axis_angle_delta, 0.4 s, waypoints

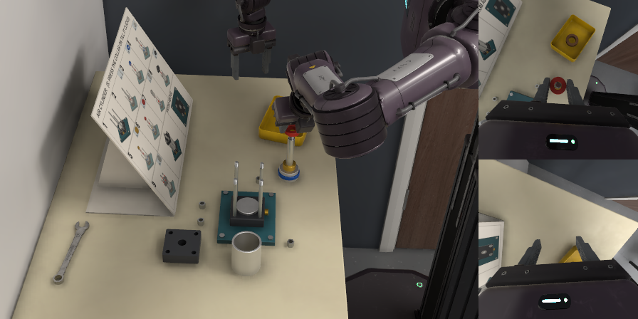R 449 -284 934, 0 0 -100, -91 -43 0, 70. L 350 17 998, 14 -51 -85, -97 -26 0, 33. Base. Camera 424 1305 1995, 2 -76 -65, -100 -4 2

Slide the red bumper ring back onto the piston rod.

right position: 0.0 0.0 0.0; rotation: -0.71 -0.68 -0.20 0.1
left position: 0.0 -0.2 -3.4; rotation: -0.20 0.13 0.97 0.1; gripper: 3.2
base: 0.0 0.0 0.0
